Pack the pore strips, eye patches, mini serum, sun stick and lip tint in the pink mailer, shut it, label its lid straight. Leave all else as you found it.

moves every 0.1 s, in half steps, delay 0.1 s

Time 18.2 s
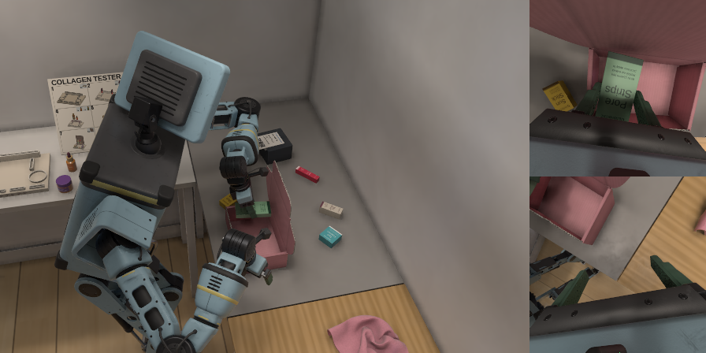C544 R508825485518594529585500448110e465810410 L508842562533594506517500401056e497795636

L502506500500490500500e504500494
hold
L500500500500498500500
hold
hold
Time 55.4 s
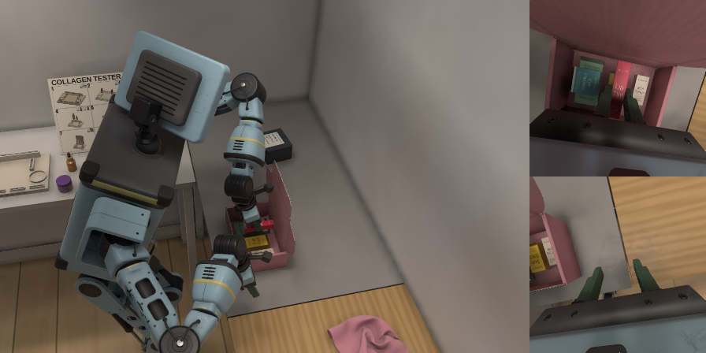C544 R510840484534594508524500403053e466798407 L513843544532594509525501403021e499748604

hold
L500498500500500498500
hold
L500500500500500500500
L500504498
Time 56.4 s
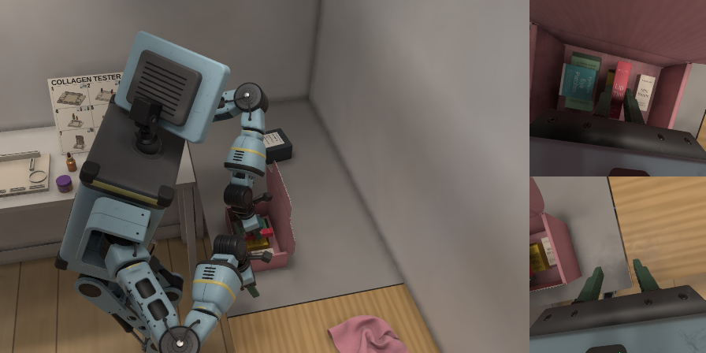C544 R510840484534594508524500403053e466798407 L512854544533594508525500403021e501754600

L498524500500500500515
L500510500500500500509
hold
L500500500
hold
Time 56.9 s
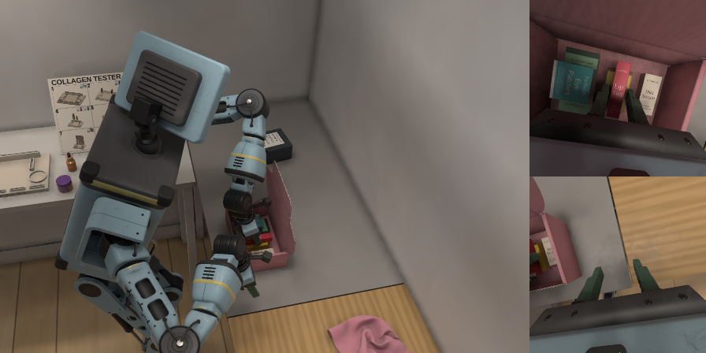C544 R510840484534594508524500403053e466798407 L512858544533594508525500403030e503759599

hold
R504484500504504504500 L500478500
R508468500506512510500 L500454500e490466512
R510450500508518514500 L500432502500502500500e484450516
R514440500510520516477e512484504 L498420504500506500500e477442526
R514434502512522518500e522470510 L496412514500508498500
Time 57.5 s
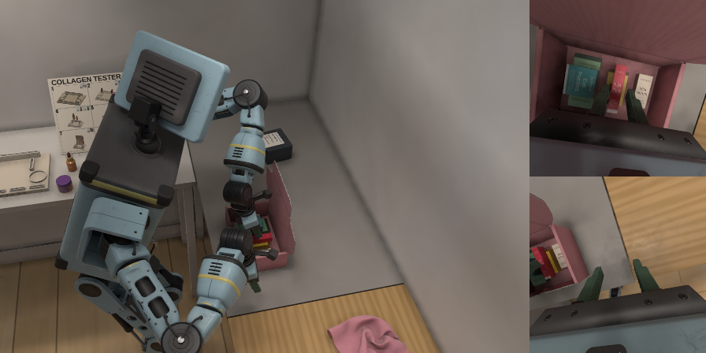C544 R512832484527596510514506401053e468795408 L512847544533594508523500403030e501752602

R514432504514524518500 L494410524502510498506
R516430502514526518500 L491412534502512498500
R518428502516524516500 L493410536500514498500e457446563
R516432504516524514500 L491418534500512498500
R516432502516524514500 L491426530500510498500
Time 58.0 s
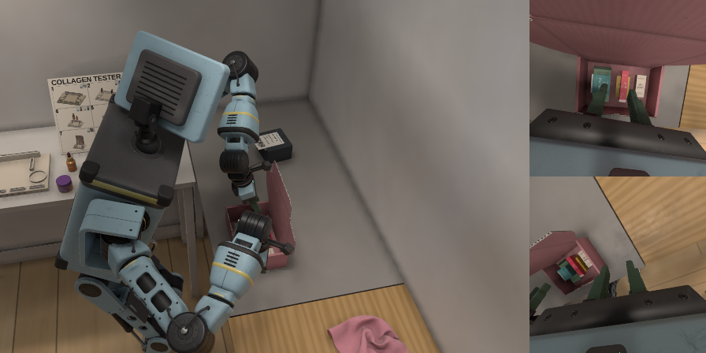C544 R516813485514597519489520403030e473788411 L510822552536593504512500401036e491737616

R516434502516522512500 L494444522502508500500
R516440502516520510500 L498460514502506500500
R512456502512516508500 L500480506
R508470502508510504500
R504486502504504502500
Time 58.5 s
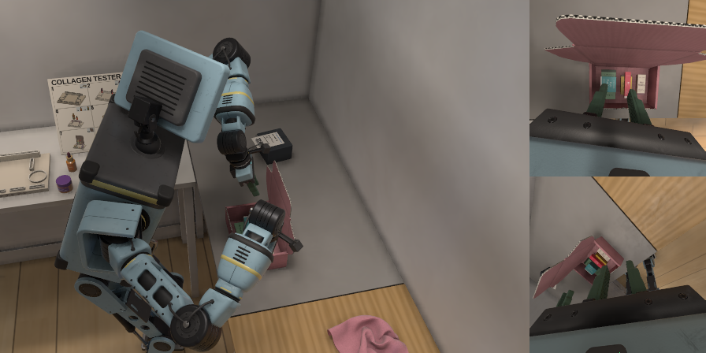C544 R520797485508595530469531410030e476782413 L509810556537593503507500400036e484731626

R502496500
hold
hold
B499499501
B493497506
B482493516
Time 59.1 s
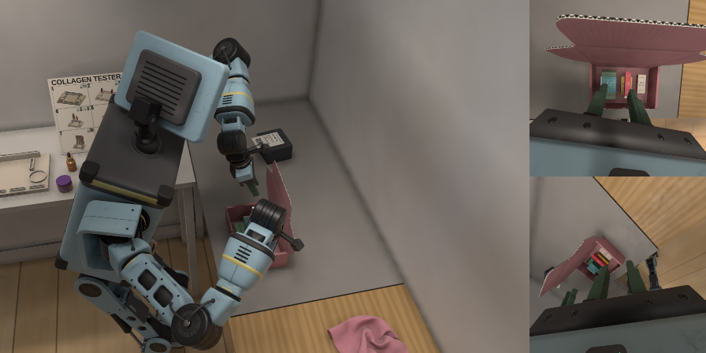C544 R520796486508595531468531411030e477782414 L509811556537593503507500400036e484731626

B469487527
B458482536
B450479542
B446477546
B446476547
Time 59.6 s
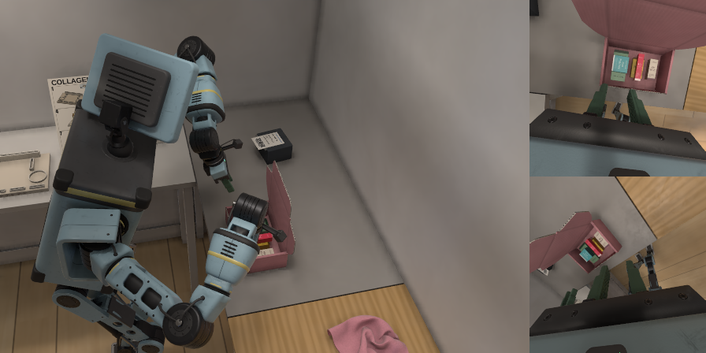C544 R505796491504595531479531407030e472782414 L484811560537593508520500402036e455731626

B449477544
B455480539
B464484532
B475489523
B487495512
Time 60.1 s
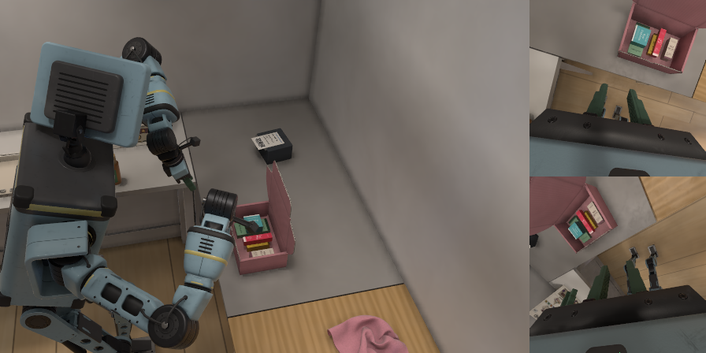C544 R485795494500595532494532405030e464782413 L455810559535593513534500406036e414731620

hold
hold
hold
hold
hold
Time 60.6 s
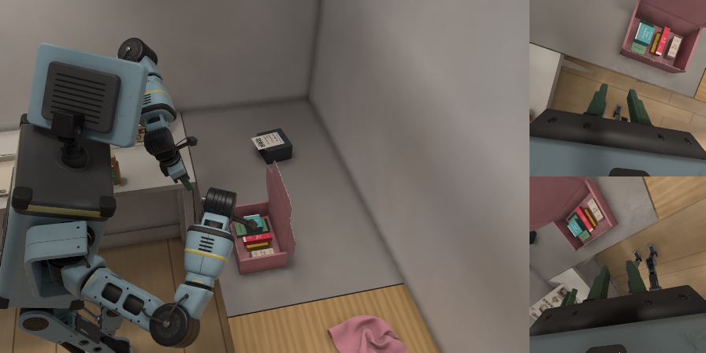C544 R485796495499595531495531405030e464782414 L454811560535593513535500406036e410731619

hold
hold
hold
R500506500 L500506500e508516506
R500520500500500502500e508528504 L500520500500500502500e520548518
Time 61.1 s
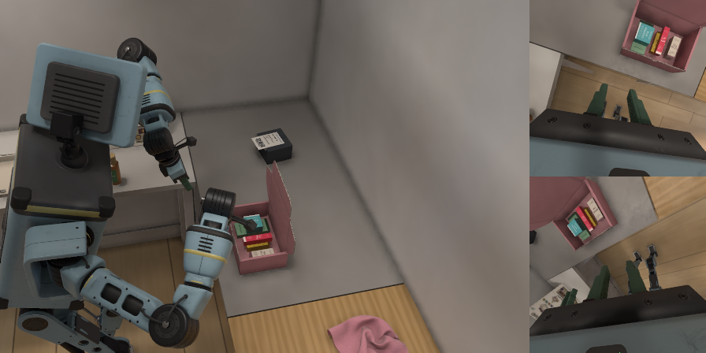C544 R485796495499595532495531405030e464782414 L453811559535593514535500406036e409731619

R502536500e514550508 L500534500e530576525
R502546502e516562508 L502544500e533592527
R502546500500500500500e514562506 L502548500500500500500e534596523
R500550500e512562504 L498552500e532596519
R498546500e510556504 L500546498e526586515
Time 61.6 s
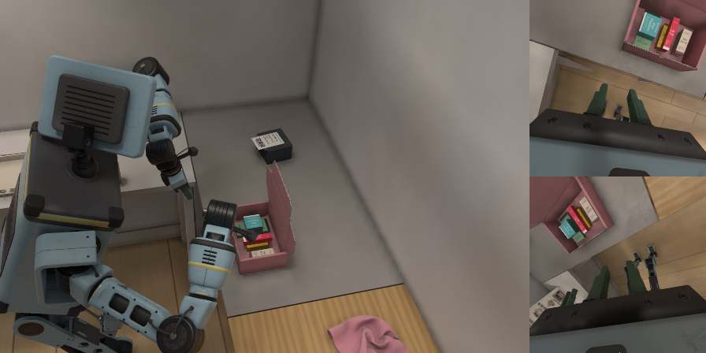C544 R485808495498595531494531405030e467795415 L453822559533593513535501406036e417752625

R498544500e510554504 L500544500e524580510
R500540500e508548504 L500540500e520572508
R500534500e508542504 L500536500e516564506
R500536500e508544504 L500538500e516566504
R500540500e506548504 L500540500500500498500e518572504
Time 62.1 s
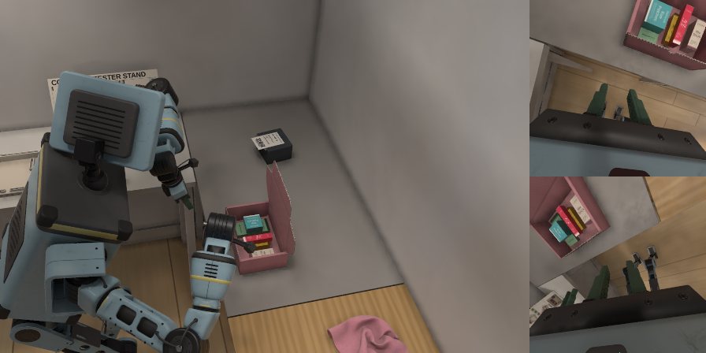C544 R485819495498595531494531405030e469809416 L453834559534593513535500406036e423774628

R500534500e506542504 L500534500e516564504
R500532500500500498500e506538502 L500532500e514558502
R498534500e506542502 L500536500e516568500
R500530500e508542504 L500532500e518572500
R500520500e508532506 L500520500e516562498
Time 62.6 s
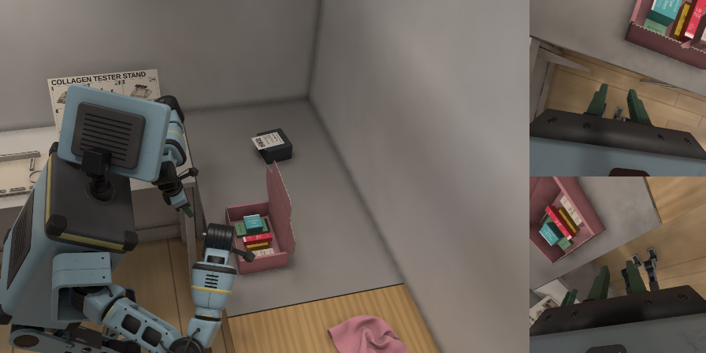C544 R484829495499595531494531405030e471821416 L453844559534593513536500407036e428792629

Re504516504 Le512542496
hold
hold
hold
hold
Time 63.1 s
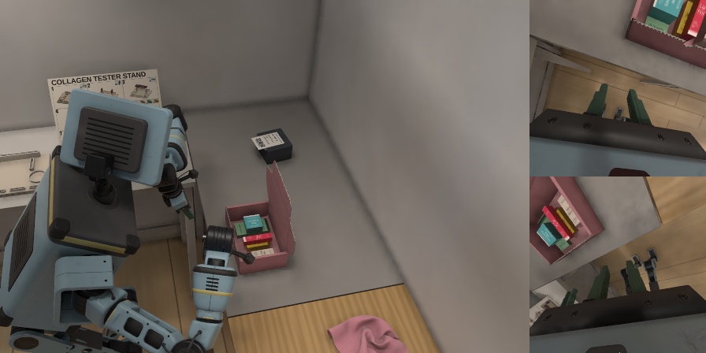C544 R484831495499595532494531405030e472825417 L453845559534593513536500407036e430802629

R510494506500506504500e504486502 L522498506502502498500e496488506
R522486512500512510500e508468508 L546494513502504498500e488478510
R536476517500520516500e510456514 L566488521500504498500e486486512
R544468521500524520500e512448522 L577482526500506496500e488498514
R550464525500526524500e511444526 L585480528500506496500e492502512
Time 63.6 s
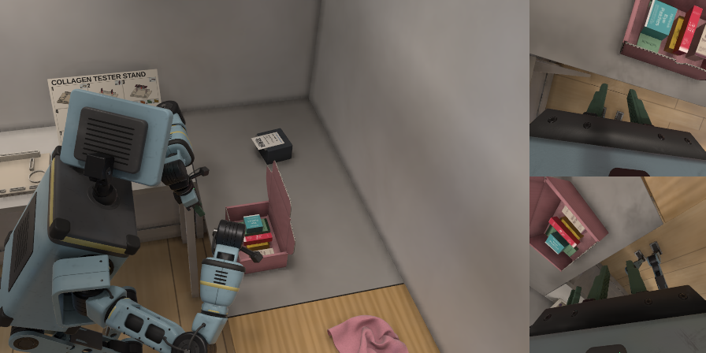C544 R490827498493595532481530407030e473820419 L464843563536592513533501406036e428799630

R553462525502528524500e511446530 L587480528500506496500
R553460525504530522500e509446530 L585484528500506496500
R553460525506530522500e509454536 L577492526500506496500e500502502
R555460527508528522500e511468544 L556508517502506496500e504512500
R555462527508528520500 L532520509502504496500
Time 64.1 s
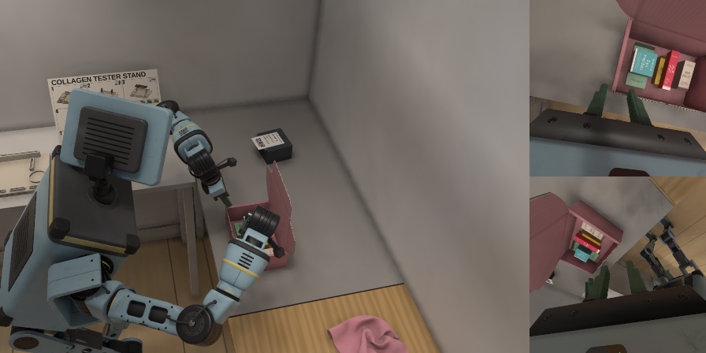C544 R505815505481591538450524417030e476805428 L487839571540591512527500404036e428799631

R555460527510528520500 L514516502
R555458527512528520500 L504504500
R555458527512530518500
R555458529514530518500
R557460529516528518500
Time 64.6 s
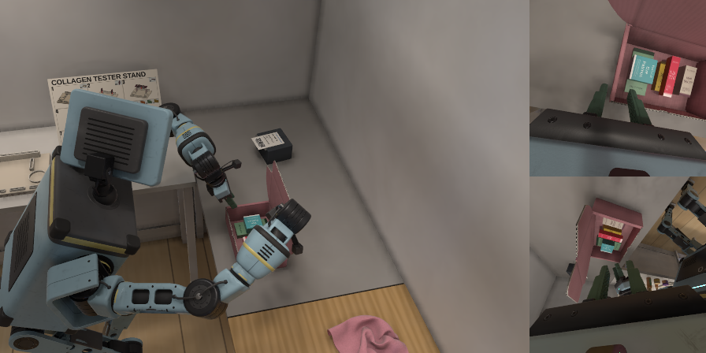C544 R521804512476582552425519436030e479798443 L490842571541590512526501404036e428802631

R555462529516528516500
R547468527514526512500
R541474527514524510500
R533482527516524510500
R525492529516524510500
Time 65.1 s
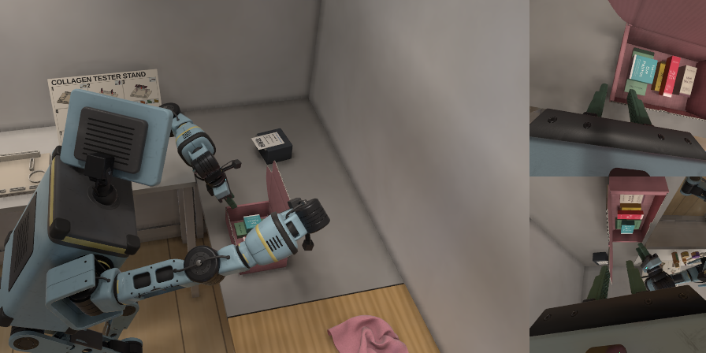C544 R534795520480570569410514459030e477789463 L490842571541590512526501404036e428802631

R520498522514520508500
R510502516510514506500
R502502510506510504500
hold
R500500500502500500500
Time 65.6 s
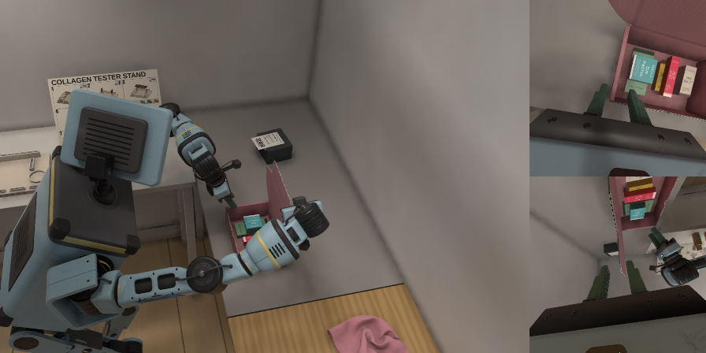C544 R537794525486562578404511474030e479794459 L490842571541590512526501404036e428802631

hold
hold
R498512516500500496500 L506510502
R491524530502500494500 L512522504498500500500
R491530538502500494500 L516534508
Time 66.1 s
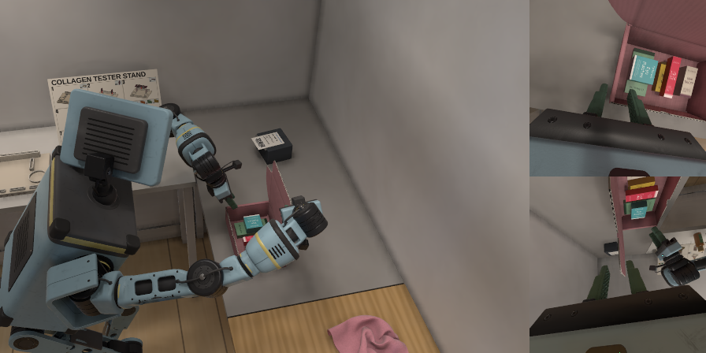C544 R536796527487561578404513474030e479795457 L490843571541590512526500404036e429802631

R491530542502500494479 L520538510498500502472
R491528540 L518534508
R493524530500500498500 L512528504
R494514516502500492500 L508516502
R494508506504500482500
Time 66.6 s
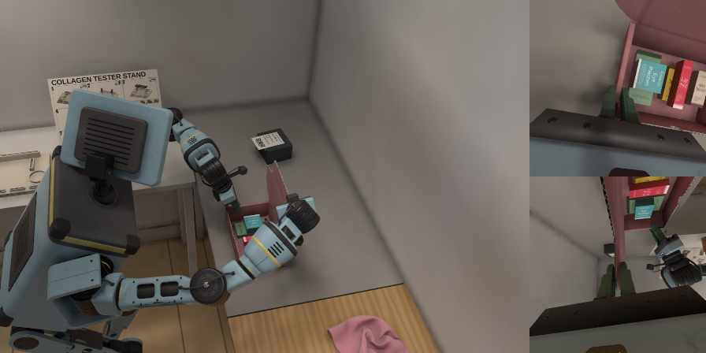C544 R534803537490561579405518474009e481802455 L494851573541591510526499403009e429807631

R494506502507500474500
R494506500509500470500 L502508500500500500497
R492508500509500466500
R494508502509500464500
R496510502511500464500
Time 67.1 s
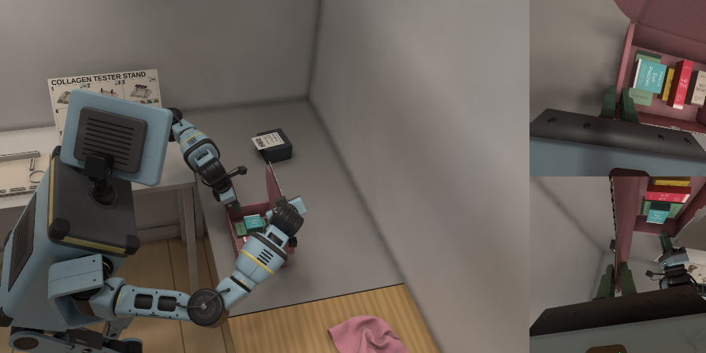C544 R531804537505555583414544476011e481808443 L494851573541591511526499403009e429807631

R496510502511500464500
R496512502509500464500
R498512502509500464500
R498514504509500464500
R498514504509500462500
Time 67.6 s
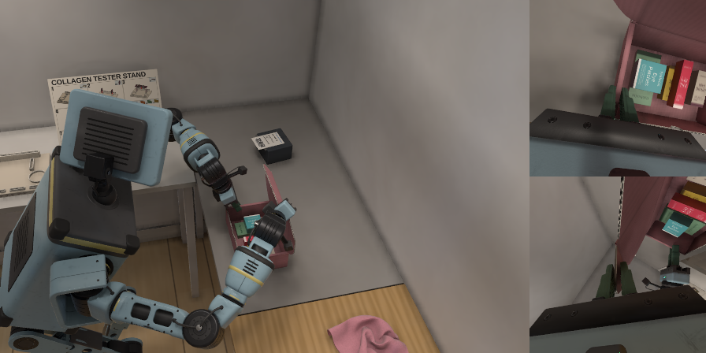C544 R529805536522542588433572482011e478815432 L494851573541591511526499404009e429808631

R498514504509500462500
R500512504509500464500
R500512502511500464500
R498514502511500464505
R500514502509502464500 L502508500
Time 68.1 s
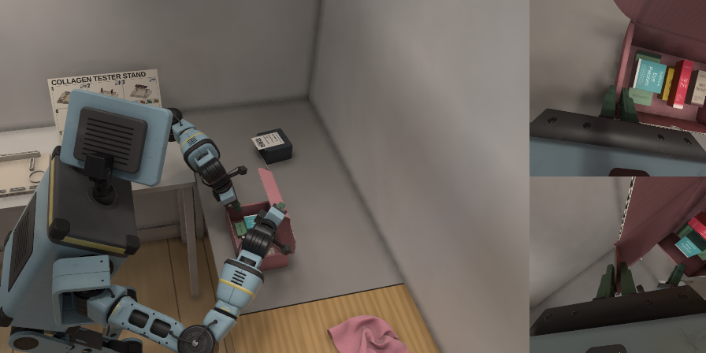C544 R528806536533524591462592489011e475823425 L495851573541591511526499404009e429807631

R502516502509502464500
R502516502509500464500
R502518502509500464500e490526488
R502518502511500464500
R504518502511500464500
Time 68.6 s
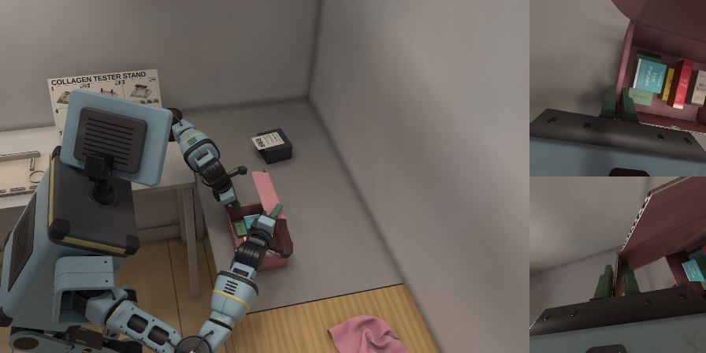C544 R527809536538503592495600499017e473830420 L495851573541591511526499404009e429808631

R506516502509500466500
R504516502509500466500e496504496
R506514502507500472500e496518502
R506510502504502478500e494554518
R506510502504502482500e489578528
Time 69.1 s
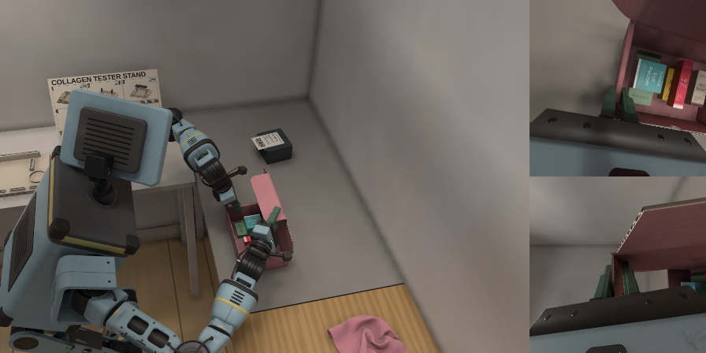C544 R527811536536485592524597507017e471835419 L495851573541591511526499404009e429807631

R506510502506500482500e485584536
R506512504506500476500e479600554
R506514504509500468500e470610573
R508514504509500466500e466602583
R508514502509500466500e468582583
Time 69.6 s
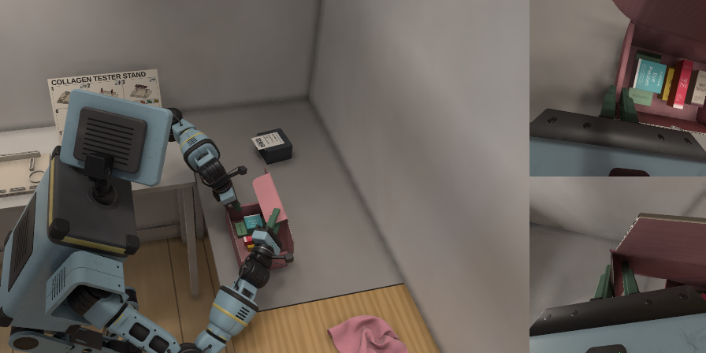C544 R527812536531471591546588513016e466859431 L495851573541591511526499404009e429807631

R508514502509500470500e475558569
R508512502508500478500e481538554
R506510500504500486500
R504508500502500492500
hold
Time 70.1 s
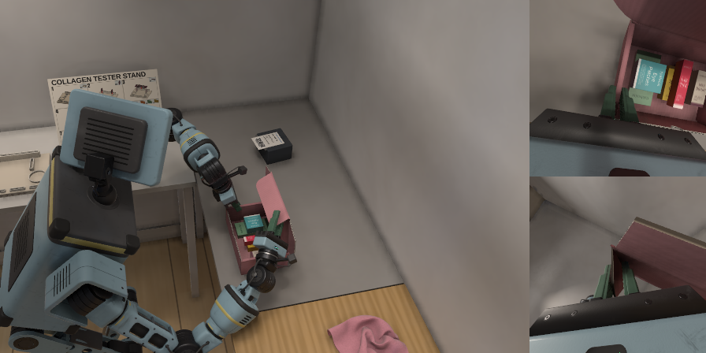C544 R528814537523459588564575518016e461872447 L495851573541591511526499404009e429808631

hold
R504508500498502506500
R504508498496502514500
R502506496494500524500
R500504492491500532500
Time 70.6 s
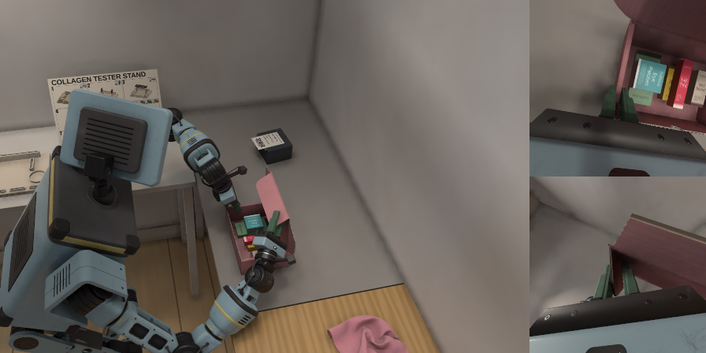C544 R528814536526462589559579516017e461872445 L495851573541591511526499404009e429808631

R498504490489500534500
R496504488489500536500
R494502484491500536500
R492500480491500534500
R490498478491500532500
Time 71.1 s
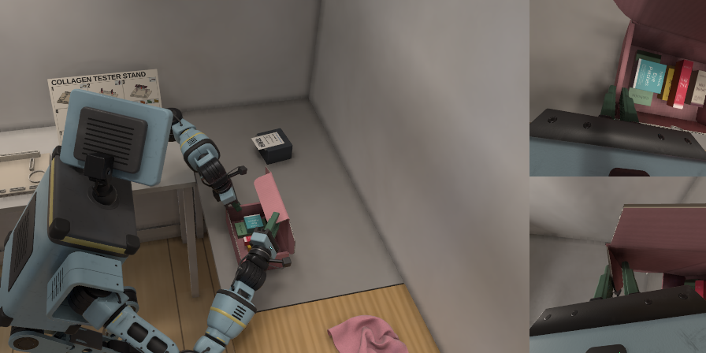C544 R526814533535480591530595509017e467852423 L495851573541591511526499404009e429808631

R491496474491500530500
R491496468489500530500e487430456 L502508500500500502527
R485494458489500532500e477460458
R481492450487498532500e473474459
R483496458482490518500e480498476
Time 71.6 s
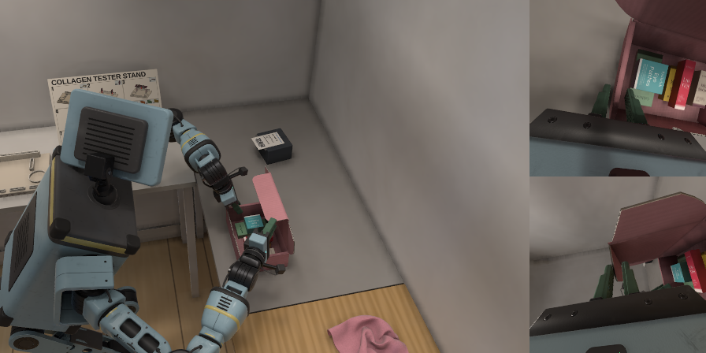C544 R522813524539499592502600500016e465827408 L495852573540591511526500404034e429808631

R489502470478480506500e494516496
R496506476476476500500e502514504 L494488500
R498506478474474495500 L486466498
R500506480472474493500 L486446504500506496500
R504504482474474491500 L496436518500516494500
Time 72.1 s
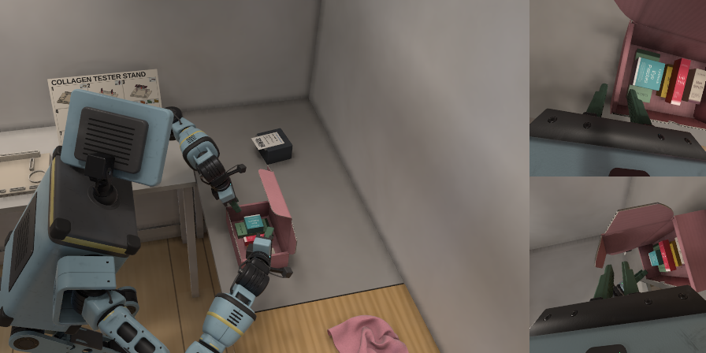C544 R520814515520522595502597478016e463828405 L493847573541591510526499403036e429806632

R508506486474474489500 L513438536498526492500e465480533
R510508490474474487500 L533442549494530488494e463490535
R512510492474474485500 L541452553492532488500e461500537
R514510492476474486514 L539462549492534488500
R516508490478476484500 L535468543494534488500
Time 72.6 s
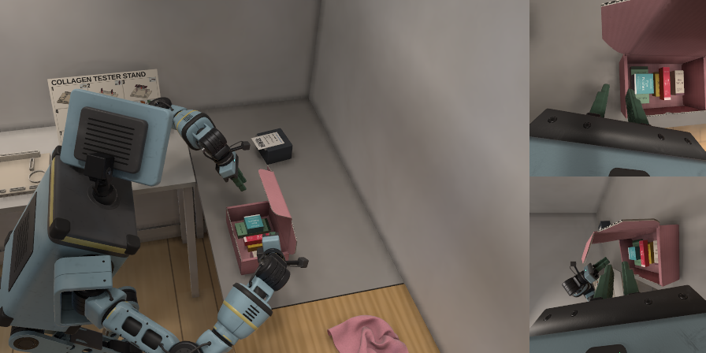C544 R523816512501543590521588458016e470824414 L499831584550586495499495400030e420802640

R516508490478476480500 L529472539496534488500
R516506492480474478500 L523478534496536488500
R516506492482474478500 L521482530496536488500
R518506492484476478500 L520484524496534488500
R518506490486476476500 L518484522498534488500
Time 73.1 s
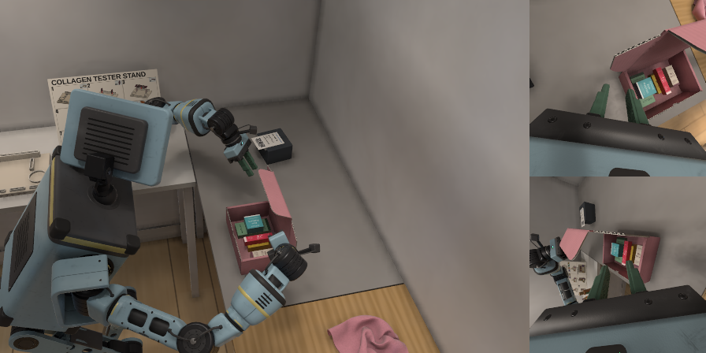C544 R527817510490560580549572452030e475818424 L506825594555580474466493406030e414806645

R518506492489476474500 L520484518498534488500
R518506492491476474500 L520486516496534490500
R520504492493474472500 L518488512494536490500
R520504492495474472500 L518490510494536488500
R518504494497476472500 L518490508494534488500
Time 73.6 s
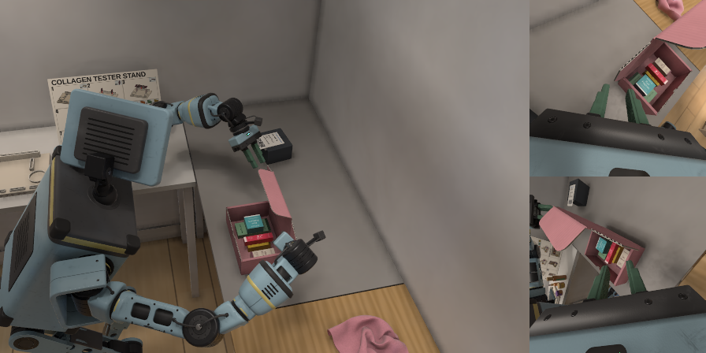C544 R533819507489569571576552461030e478814432 L511821599551573454436496423030e415810645

R520502494499476472500 L516492502494534488500
R520502494503476472500 L514494498494534490500
R518504496505476472500 L512498496492534492500
R518506498507474472500 L508500494492532492500
R516504500509474472500 L504502492492528494500
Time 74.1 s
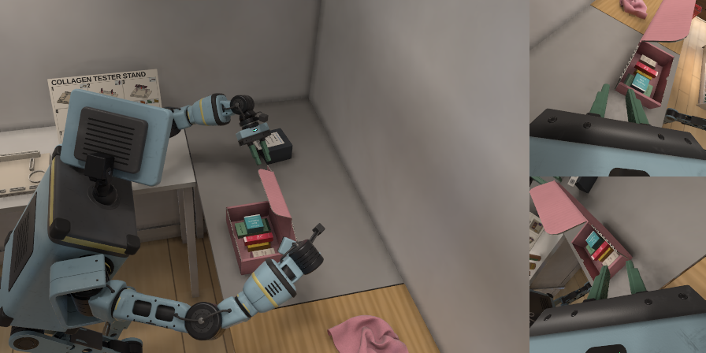C544 R538819506492571570594529482030e479812436 L515819599539565435415499448030e422813640

R512504502511476474500 L502504492494520496500
R510504504513476474500 L502502494496512498500
R506504508512476478500 L500502496498506500500
R504506510512480482500 L500500498500502500500
R502506508512484486500
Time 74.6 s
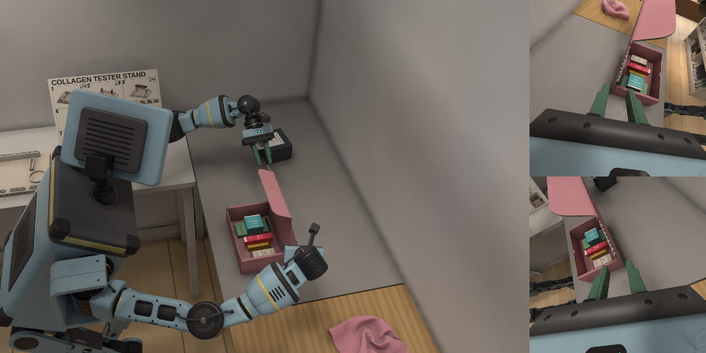C544 R541821507490565575600506507030e480814438 L516820598531561427408499460030e427814635

R500502506508490490500 L500500500
R498500504504496496500
hold
R500502500500500500500
hold
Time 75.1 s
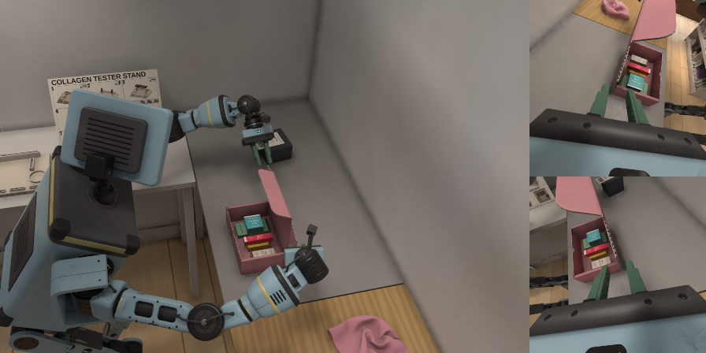C544 R541821508489561578599500514030e480817439 L516820598531561428408500460030e427814635

hold
R500506508 L506508494
R500514522 L514520484500502500500
R499524534 L521532474
R501530540500500500480 L525536470500502500479
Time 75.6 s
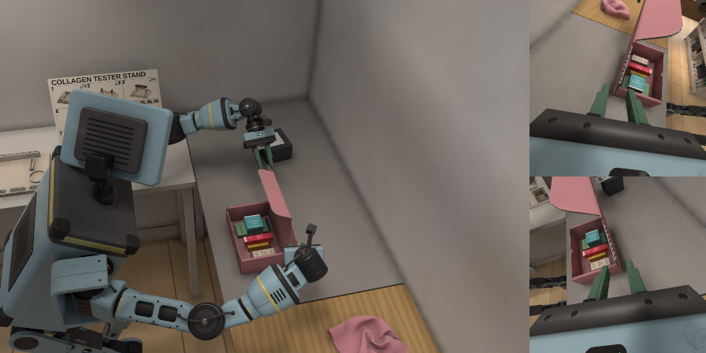C544 R541823512489562578599500514030e480817440 L518823596531561427408500461030e428815634

R499530538 L523534470
R497524532 L517526472
R496514520500506500500 L506518480500496500500
R492508508498514500500 L498508488502488500500
R492504500498522500500 L492504492502478500500
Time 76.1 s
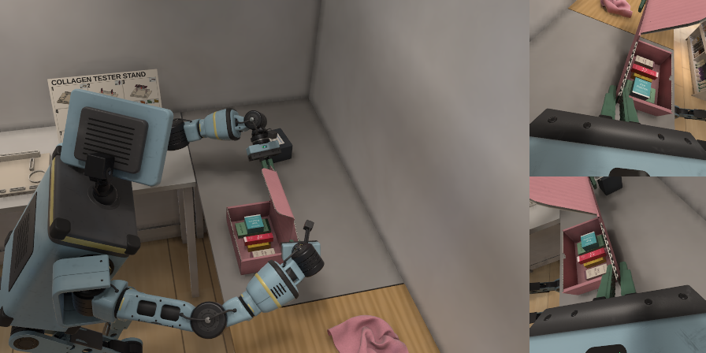C544 R540830520492562578599500510010e481821443 L522830589532562428409500459008e431818630

R488502502498528500500 L490504492502470500500
R488502502496534500497 L490504492504466502500
R488502502494536500503 L490504492506464504500e467484533
R490500502492534502500 L492502494506464506500e473478525
R490500502492534502496 L492502494506464506496
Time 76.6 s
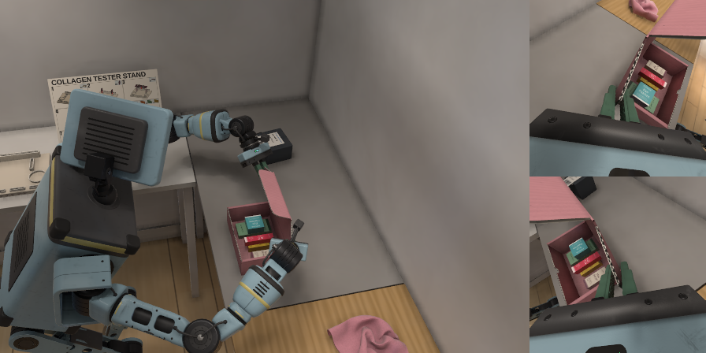C544 R537830520515565574598500481014e477824430 L519830587550565443425500434010e422819640

R492498502492534502500 L494500496506464506497
R492500502492534502500 L494502498506464506500
R492500502492536504500e498478494 L494500496504464508504
R500500500500498500500e500500500 L500500500500504500500
hold
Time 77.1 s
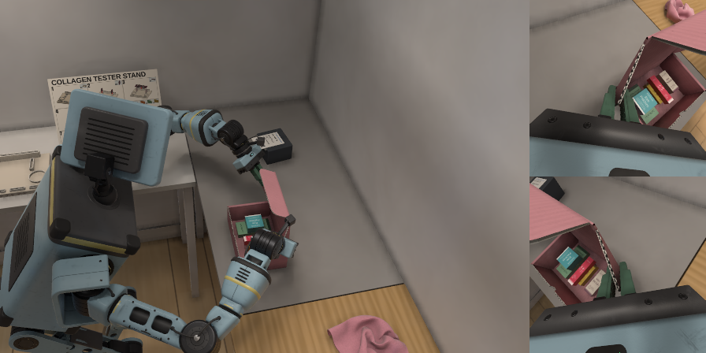C544 R534830521533570563589500454009e476820426 L517830585561570462447500415010e419813642

R506504500502492500500
hold
hold
R502500500502494498500 L502500502498506498497
R504500500504492498500 L504498502496510498500
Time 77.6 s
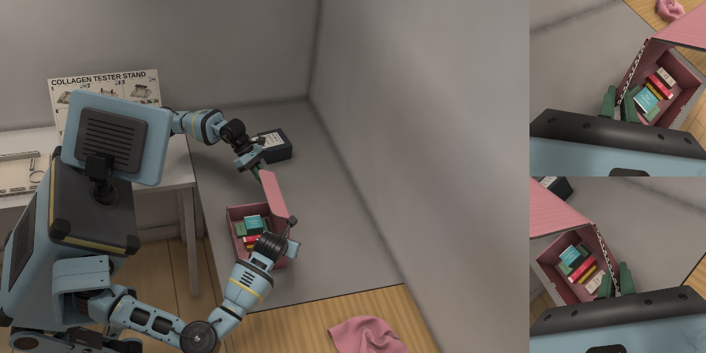C544 R535830520528569567592500462009e476822427 L518830586558568456440500420010e419814642

R500500500500508500500 L502498500500494502500
R494502500494526504500 L496500498504472506503
R492500502492534504500 L494500496506464506500
R492500504492534504500 L494500494506464506500
R492498504492534504500 L494498492504464508497
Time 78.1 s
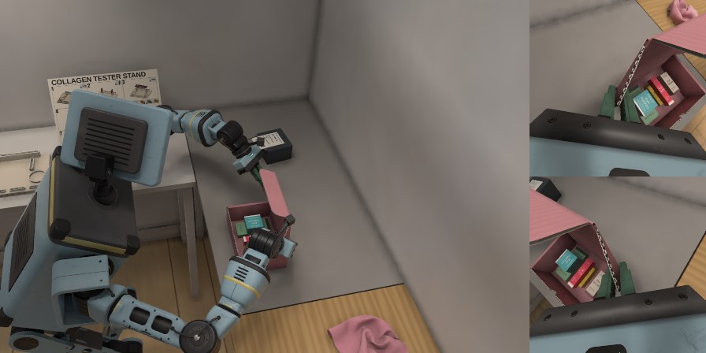C544 R534831521537571560585500447009e476820426 L518830585562571467454500411011e419812642

R492498506494536504500 L496498492504464508500
R492498506494536504500 L496498492504464508495
R492498506494536506500 L496498492504464508500
R494500504494536506500 L498500496504464508506
R496500504494536506500 L498500496504464508500
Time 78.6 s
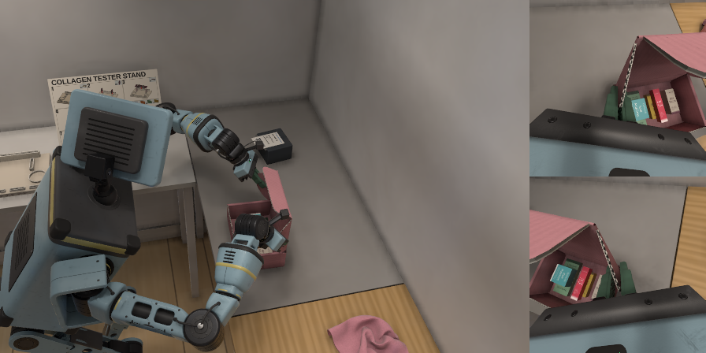C544 R532830522550576541563501422011e478816431 L516830582564576490486499401003e424806637

R494500506494534506500 L496500490502464508500
R494500508496534506500 L496500488502464508500
R494500508496536506500 L498500488500464508500
R494500510496534506495 L500500486500466506495e525480460
R494500514498530504500 L502500486500470504495e521478462
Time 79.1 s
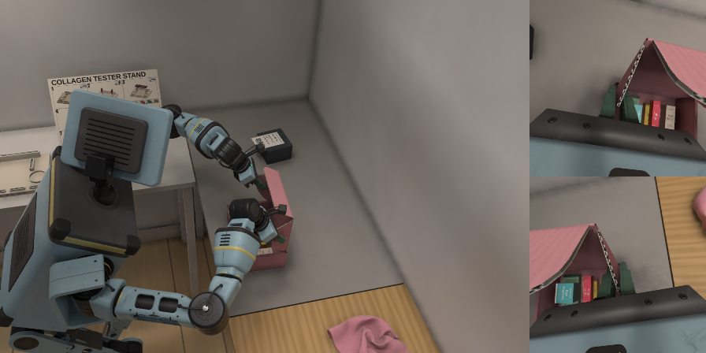C544 R531831524556581520533500406009e481812441 L516830580558581511520499402009e430802629

R494500514500524502493e503484532 L502500484502476502495e517484468
R494502502500514494500 L496502496504484496500e508496486
R492504498502504486500 L492506498504494486500
R488508496504500478500 L486508500506498478500
R484510494507500474500 L484510500509500474500
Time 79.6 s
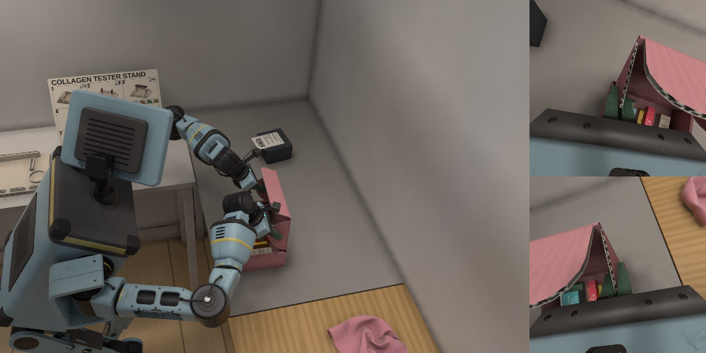C544 R528831526563577513520501402003e481810446 L515831577561577521534499406003e433799624

R482514494507502470500 L482512498509500472500
R482516494509502470500 L482514498511498470500
R484520494509502468500 L482516498511498468500
R486520494509500470500 L484518498511498470500
R488522494509500472500 L486518498511498472500
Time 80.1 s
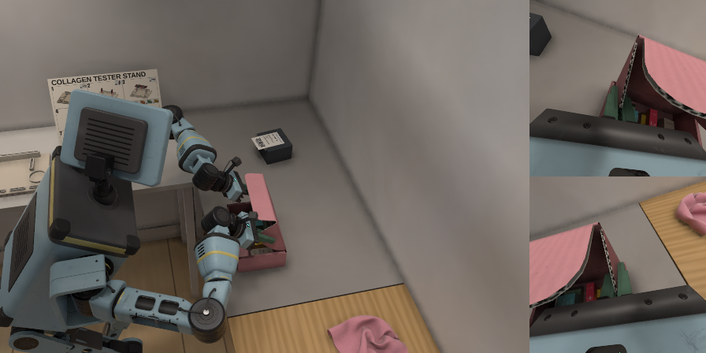C544 R523834525583553519520502402003e480816439 L510834576581553526533496406003e430803629

R488522494509502474500 L488518498509498474500
R492520496506502480500 L492514500506500480500e502512498
R496516496504500490500 L496510500506500488500
R498512496502500496500 L498506500504498494500
R500512498502500498500 L500506502502498496500
